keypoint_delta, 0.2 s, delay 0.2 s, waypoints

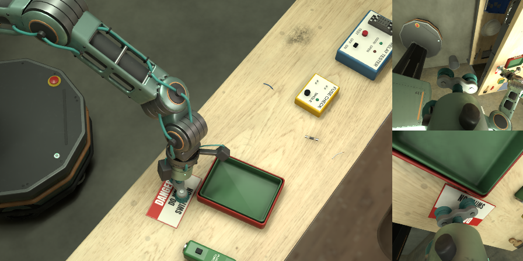R -57 1311 593, -12 96 -24, 35 -19 -92, 0. L -219 1016 1185, -6 92 -38, 59 -27 -76, 40. Camera 2211, -1 87 49, 100 1 0

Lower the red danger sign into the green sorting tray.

R505453499503500495507499496 L500500500
